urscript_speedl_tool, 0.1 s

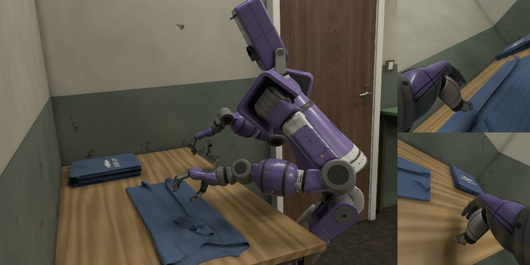R -21 467 1666, -14 99 3, -97 -14 21, 51, tips 14 14 125, 21 80 126, 3 80 126, -13 81 121. L -78 458 1140, -63 76 13, 75 65 -16, 51, tips 15 -14 125, 21 -80 125, 4 -80 126, -13 -81 122. Base. Camera 1361, -1 21 98, 100 7 0

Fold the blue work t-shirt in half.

speedl(in_tool([0.000, 0.000, 0.000, 0.00, 0.00, 0.00]), a=5) # right
rq_move(120) # right
set_thumb([0.000, 0.000, 0.000]) # right
set_index([0.000, 0.000, 0.000]) # right
set_middle([0.000, 0.000, 0.000]) # right
set_ring([0.000, 0.000, 0.000]) # right
speedl(in_tool([0.000, 0.000, 0.000, 0.00, 0.00, 0.00]), a=5) # left
rq_move(119) # left
set_thumb([0.000, 0.000, 0.000]) # left
set_index([0.000, 0.000, 0.000]) # left
set_middle([0.000, 0.000, 0.000]) # left
set_ring([0.000, 0.000, 0.000]) # left
set_base([-0.008, 0.005, -0.04])
